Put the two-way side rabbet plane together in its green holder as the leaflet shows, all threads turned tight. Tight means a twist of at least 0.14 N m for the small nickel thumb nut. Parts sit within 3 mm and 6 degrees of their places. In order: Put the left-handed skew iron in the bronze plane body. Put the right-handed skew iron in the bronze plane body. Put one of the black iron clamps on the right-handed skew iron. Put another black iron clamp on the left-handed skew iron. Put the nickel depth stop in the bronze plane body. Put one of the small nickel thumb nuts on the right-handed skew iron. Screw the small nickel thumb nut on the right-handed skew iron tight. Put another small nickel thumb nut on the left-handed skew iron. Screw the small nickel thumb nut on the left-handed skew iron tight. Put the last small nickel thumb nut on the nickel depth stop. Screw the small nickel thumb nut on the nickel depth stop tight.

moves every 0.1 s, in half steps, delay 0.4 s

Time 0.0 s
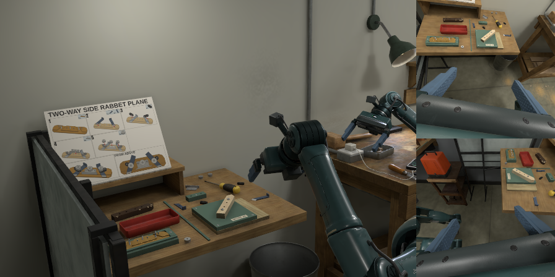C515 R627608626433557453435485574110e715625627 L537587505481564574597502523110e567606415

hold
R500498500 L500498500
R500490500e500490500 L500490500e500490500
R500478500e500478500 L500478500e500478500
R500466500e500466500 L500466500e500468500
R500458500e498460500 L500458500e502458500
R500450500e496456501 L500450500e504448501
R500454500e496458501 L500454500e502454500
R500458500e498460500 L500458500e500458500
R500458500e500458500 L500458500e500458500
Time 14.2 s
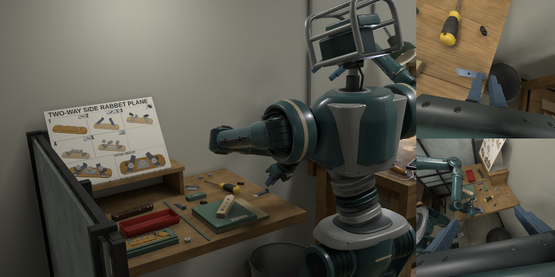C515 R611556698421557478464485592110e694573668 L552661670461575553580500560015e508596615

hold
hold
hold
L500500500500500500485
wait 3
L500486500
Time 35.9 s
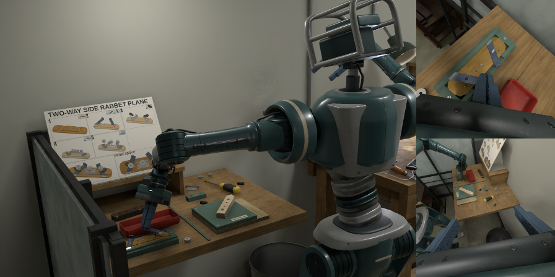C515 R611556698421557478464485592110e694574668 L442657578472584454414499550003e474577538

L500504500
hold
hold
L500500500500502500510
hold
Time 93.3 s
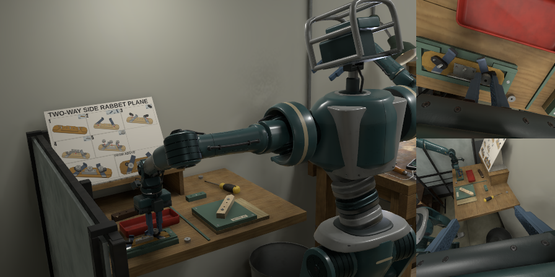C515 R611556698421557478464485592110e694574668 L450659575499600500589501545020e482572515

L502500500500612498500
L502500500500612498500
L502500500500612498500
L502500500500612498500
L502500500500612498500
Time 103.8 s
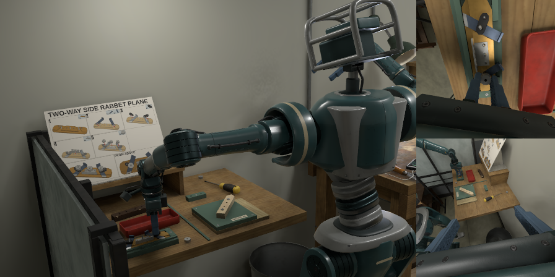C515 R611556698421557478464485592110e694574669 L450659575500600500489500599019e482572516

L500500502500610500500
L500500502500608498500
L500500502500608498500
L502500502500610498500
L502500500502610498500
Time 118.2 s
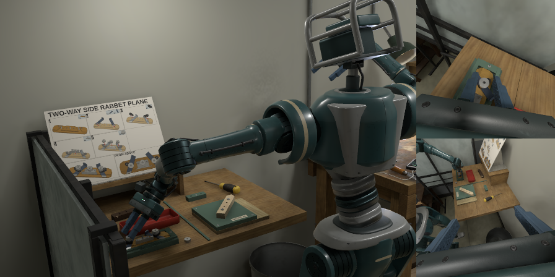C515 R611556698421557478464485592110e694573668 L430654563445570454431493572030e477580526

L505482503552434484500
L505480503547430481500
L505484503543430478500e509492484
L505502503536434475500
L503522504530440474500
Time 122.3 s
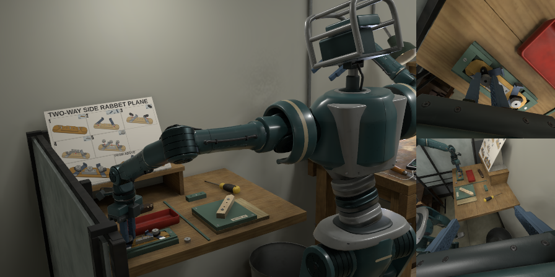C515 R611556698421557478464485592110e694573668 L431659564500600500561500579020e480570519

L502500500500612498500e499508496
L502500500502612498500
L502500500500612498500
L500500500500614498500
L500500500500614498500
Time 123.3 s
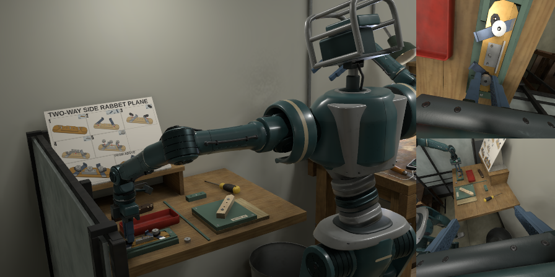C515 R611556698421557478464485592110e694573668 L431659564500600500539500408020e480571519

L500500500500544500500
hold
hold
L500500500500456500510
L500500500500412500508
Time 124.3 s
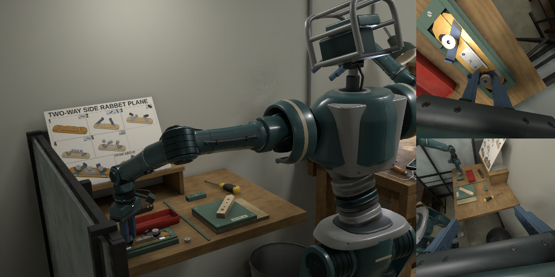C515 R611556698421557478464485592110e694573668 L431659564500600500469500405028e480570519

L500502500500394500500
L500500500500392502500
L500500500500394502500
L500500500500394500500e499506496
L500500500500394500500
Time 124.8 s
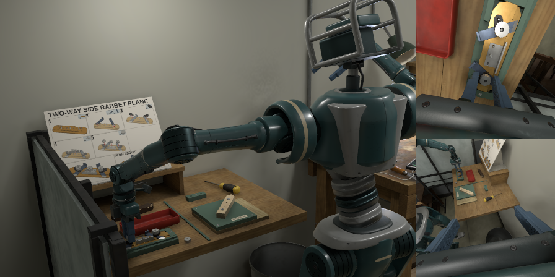C515 R611556698421557478464485592110e694573668 L431659564500600499561499421028e480570519

L500500502500394500500
L500500498498394500500
L500500500498392500500
L500500500500394500500
L500500500500396500500
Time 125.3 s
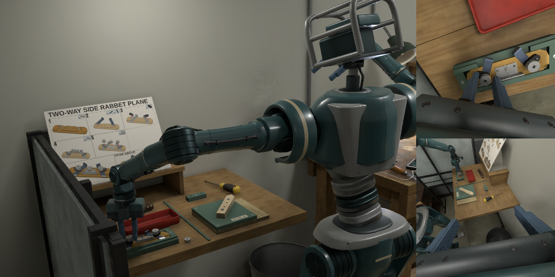C515 R611556698421557478464485592110e694573668 L431659564500600500600500507028e480570519

L500500500498394500500
L500500500498394500500
L500500500500394502500
L500500500500394502500
L500500500500394500500
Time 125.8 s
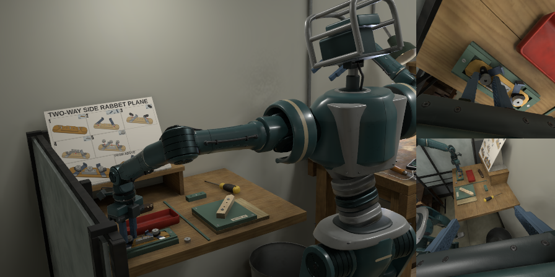C515 R611556698421557478464485592110e694573668 L431659564500600500550500587028e480570519

L500500500500394500500
L500500500498394500500
L500500500498394500500
L500500500500392500500
L500500500500394500500
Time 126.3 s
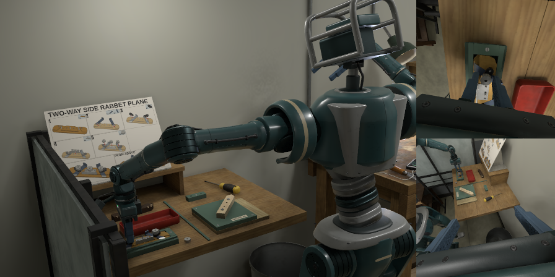C515 R611556698421557478464485592110e694573668 L431659564500600500455500589028e480570519

L500500500500394500500
L500500500500396500500
L500500500498402500472
L500500500
L500500500500500500500e501504496
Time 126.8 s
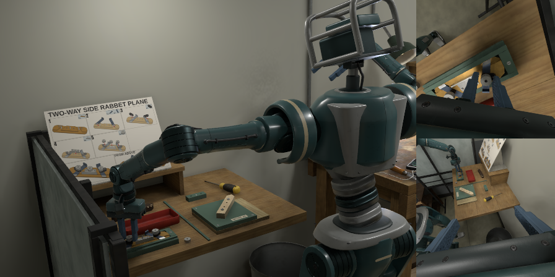C515 R611556698421557478464485592110e694573668 L431659564500600500401500512028e480570519

L500500500502554500500e501506496
L500500500502594500500
L502500500500610500500
L502500502500610500500
L502500502500610498500
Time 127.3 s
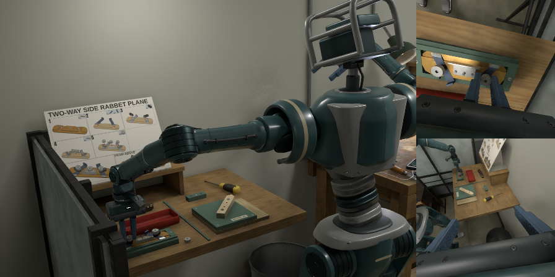C515 R611556698421557478464485592110e694573668 L431659564500600500410500455020e480570519

L502500502500612498500
L502500500502612498500
L502500500502612498500
L502500500500614498500
L502500500500610500500
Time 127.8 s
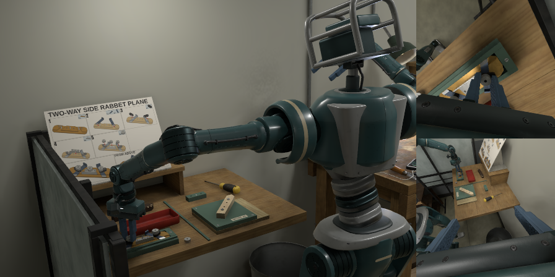C515 R611556698421557478464485592110e694573668 L431659564500600499411500546020e480570519

L502500500500612498500
L502500500500614498500
L502500500500612500500
L502500500500612500500
L502500500500612498500
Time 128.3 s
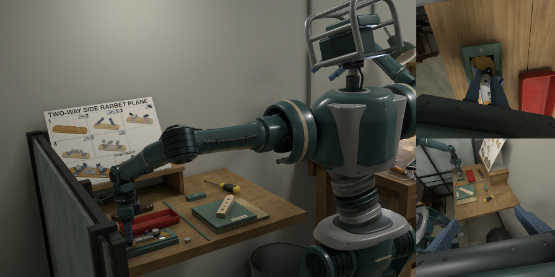C515 R611556698421557478464485592110e694573668 L431659564499600500494500600019e480570519

L502500500500612498500
L502500500500612498500
L502498500502612498500
L502498500502612498500
L502498500500610498500
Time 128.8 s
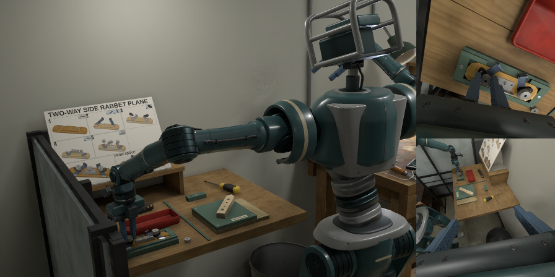C515 R611556698421557478464485592110e694573668 L431659564499600500583501556019e480570519

L502498500500610498500e499508496
L502498500500612498500
L500498500500612498500
L500498500500614498500
L500498500500612498500
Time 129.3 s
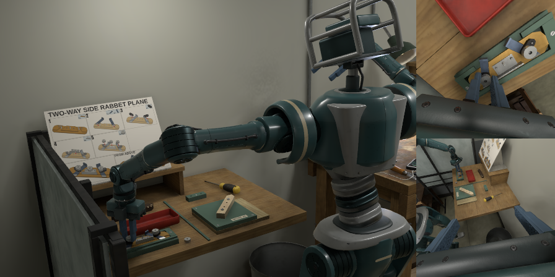C515 R611556698421557478464485592110e694573668 L431659564499600500594500467019e480570519

L500498500502612498500
L500498500502612500500
L500498500500604500500
L500498500500566500500
L500498500500524500500
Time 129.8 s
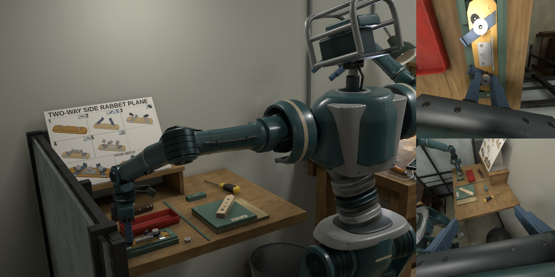C515 R611556698421557478464485592110e694573668 L431659564500600499510499400019e480571519

hold
hold
hold
hold
hold
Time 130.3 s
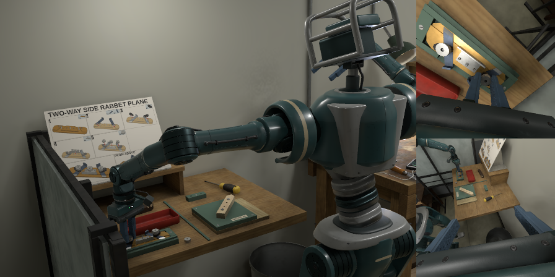C515 R611556698421557478464485592110e694573668 L431659564500600500443500418019e480571519

L500496500
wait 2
L500496500500454500510
L500496500500406500508
L500498498500386500500
L502502498500386500500
L502502500498386500500
L502500502498388500500
L500500500500388500500
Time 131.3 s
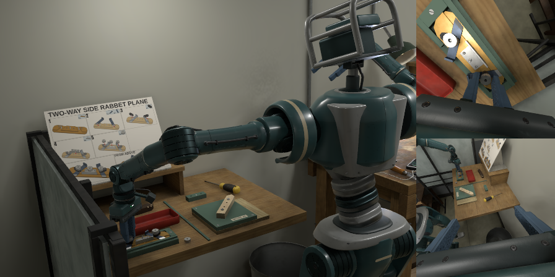C515 R611556698421557478464485592110e694573668 L431659564500600500472500404027e480570519

L500500500500388500500
L500500500500386500500
L500500500500386502500
L500500500498388502500
L500500500498388500500e500506498
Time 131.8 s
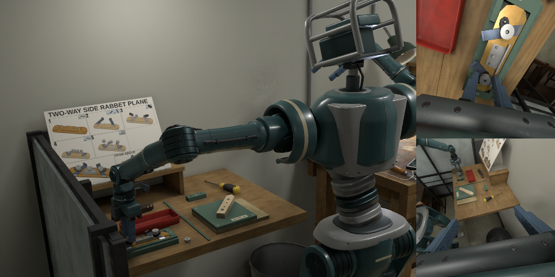C515 R611556698421557478464485592110e694573668 L431659564500600500569500428027e480570519

L500500500500388500500
L500500500500388500500
L500500500500386500500
L500500500500386500500
L500500500498386500500
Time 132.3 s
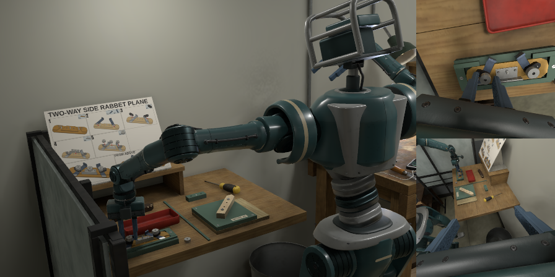C515 R611556698421557478464485592110e694573668 L431659564500600499597500524027e480570519

L500500500498388500500
L500500500498386500500
L500500500500386502500
L500500500500388502500
L500500500500386500500
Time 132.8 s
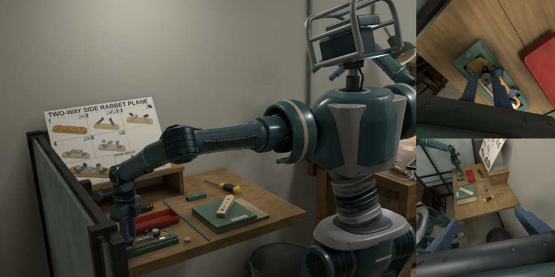C515 R611556698421557478464485592110e694573668 L431659564500600500528500596027e480570519

L500500500498386500500
L500500500498386500500
L500500500500386500500
L500500500500386500500e501504496
L500500500500386500500
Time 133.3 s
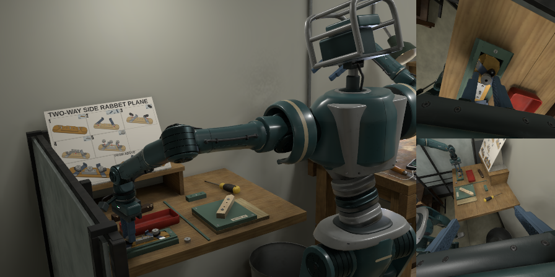C515 R611556698421557478464485592110e694573668 L431659564500600500430500572027e480569519

L500500502500396500473
hold
L500500500500500500500
L500500500500554500500
L500500500500594500500
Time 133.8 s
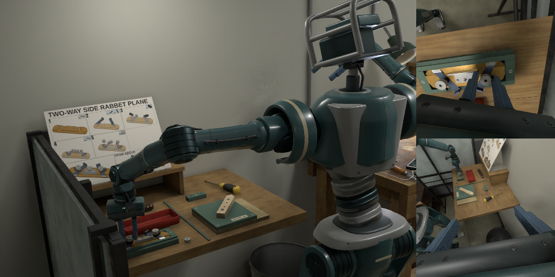C515 R611556698421557478464485592110e694573668 L431659564500600500403500475027e480570519

L500500500500610500500
L502500500500612500500
L502500500500612500500
L502500500500612498500
L502500500500610498500
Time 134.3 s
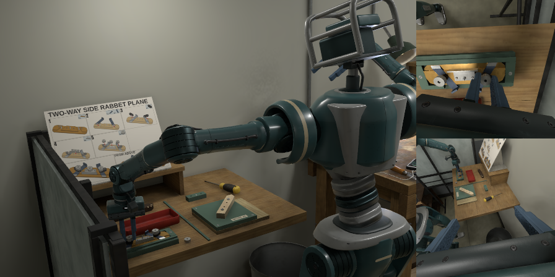C515 R611556698421557478464485592110e694573668 L431659564500600500401500486019e480570519

L502500500502612498500
L502500500500614498500
L502500500500612498500
L502500500500612498500
L502500500500610498500
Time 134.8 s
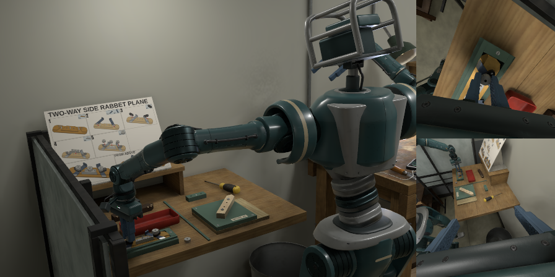C515 R611556698421557478464485592110e694573668 L431659564499600500437500578019e480570519

L502500500500610498500
L502500498500612498500
L502500498500612498500e501504496
L502500498500612498500
L502500498500612498500
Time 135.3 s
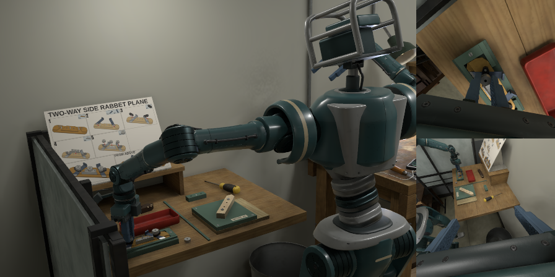C515 R611556698421557478464485592110e694573668 L431659564499600500535500594019e480570519

L502500498500612498500
L502498498500612498500
L502498498500612498500
L502498498500612498500
L500498498500612498500
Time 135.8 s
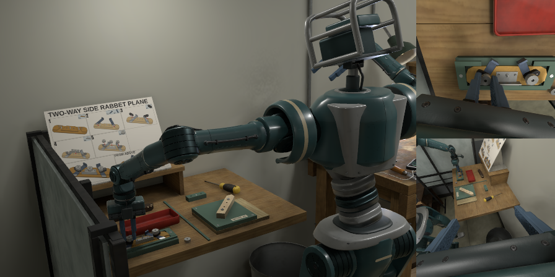C515 R611556698421557478464485592110e694573668 L431659564499600500598501518019e480570519

L500498498500612498500
L500498498500610498500
L500498498500612498500
L500498498500610498500
L500498498500612500500
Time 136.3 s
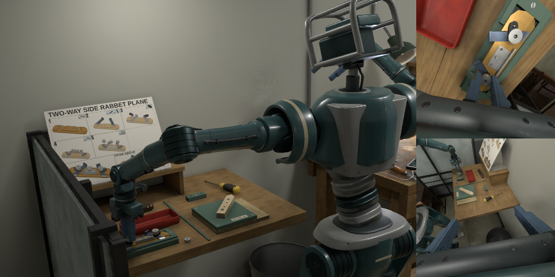C515 R611556698421557478464485592110e694573668 L431659564499600500565500424019e480570519

L500498500500604500500
L500498500500566500500
L500498500500526500500
hold
hold
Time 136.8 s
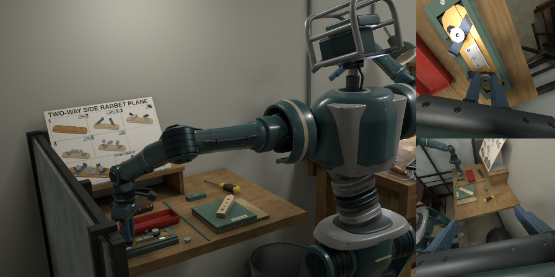C515 R611556698421557478464485592110e694573668 L431659564500600500469500405019e480570519

L500498500500454500510
L500498500500406500508e499506496
L500500500500386500500
L500500502500388500500
L502502500498386500500
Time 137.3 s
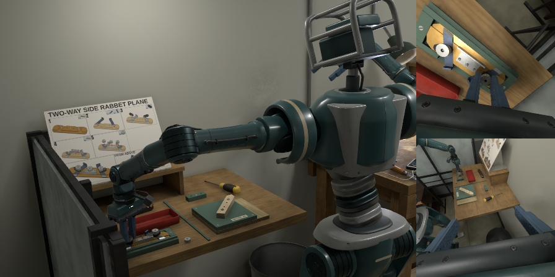C515 R611556698421557478464485592110e694573668 L431659564500600500443500418019e480570519

L500500500498388500500
L500500500500386500500
L500500500500386500500
L500500500500388500500
L500500500500388500500
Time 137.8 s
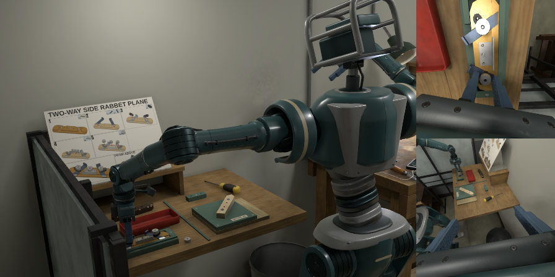C515 R611556698421557478464485592110e694573668 L431659564500600500534500406027e480570519

L500500500498386500500
L500500500498384500500
L500500500500386502500
L500500500500386502500
L500500500500386500500
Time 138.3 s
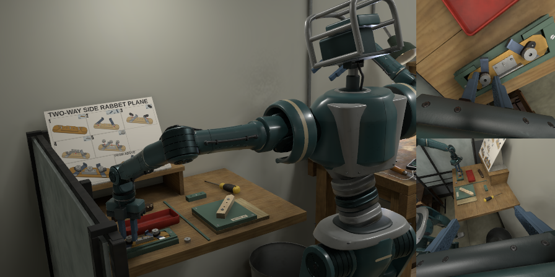C515 R611556698421557478464485592110e694573668 L431659564500600500598500482027e480570519

L500500500498386500500
L500500500498386500500
L500500500500386500500
L500500500500384500500
L500500500498388500500e501506496
